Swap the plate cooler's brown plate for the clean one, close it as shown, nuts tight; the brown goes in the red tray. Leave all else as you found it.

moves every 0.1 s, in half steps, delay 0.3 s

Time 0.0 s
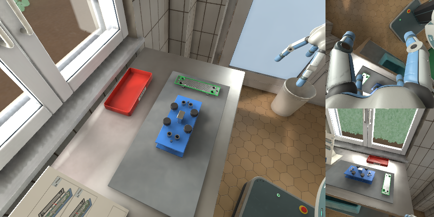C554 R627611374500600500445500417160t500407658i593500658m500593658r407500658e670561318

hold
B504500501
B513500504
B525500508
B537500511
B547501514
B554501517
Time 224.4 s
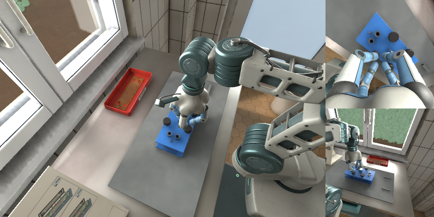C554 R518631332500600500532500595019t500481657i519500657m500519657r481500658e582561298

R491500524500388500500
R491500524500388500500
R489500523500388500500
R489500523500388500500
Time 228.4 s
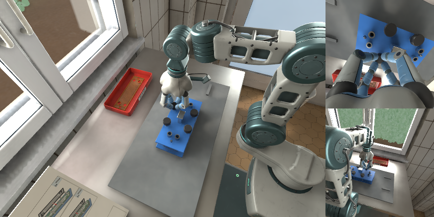C554 R509637353499600500411499455018t500481657i519500657m500519658r481500658e574561326

R500516500500622497500
R500516500500622497500
R500516500499622499500
R500516500499622499500r502500500
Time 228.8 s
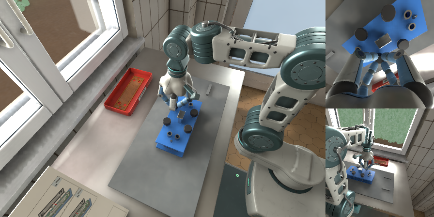C554 R509637353499600500405499531018t500481657i519500657m500519658r481500658e573561322

R500516500499622499500r502500499
R500516500499622499500
R500516500500622500500
R500516500499622499500
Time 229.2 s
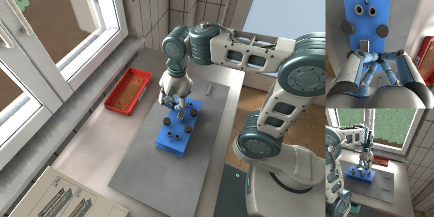C554 R509637353499600500465500594018t500481658i519500657m500519658r481500658e570561318

R500514500499622499500i501500501
R500514500499622499500
R500516500500624497500
R500516500499624499500
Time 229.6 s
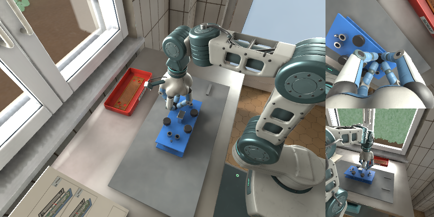C554 R509637353499600500551501586018t500481658i519500657m500519658r481500657e568561314

R500514500499622499500r502500500
R500514500499622499500
R500516500499614499500
R500516500499572499500
